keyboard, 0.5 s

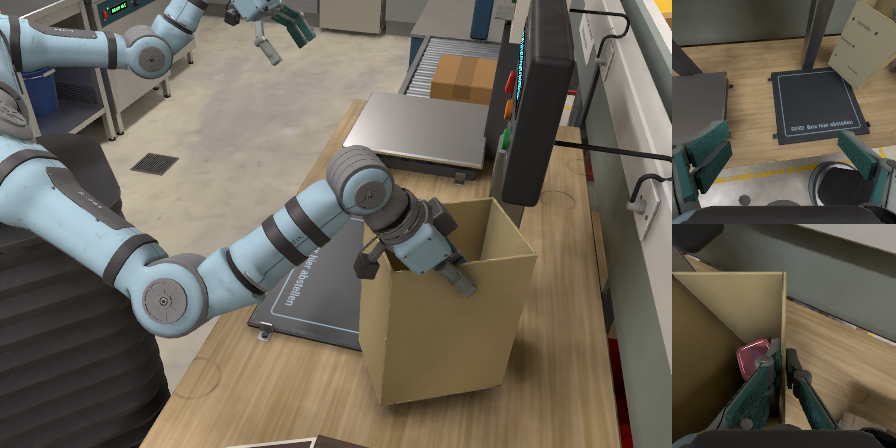R 174 507 558, 63 77 14, 21 1 -98, 3. L -78 401 1105, 59 76 -26, -39 -1 -92, 120. Camera 775, 1 60 80, 100 -1 0

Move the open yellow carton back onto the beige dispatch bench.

R> d32 f1 s98 e15 x3
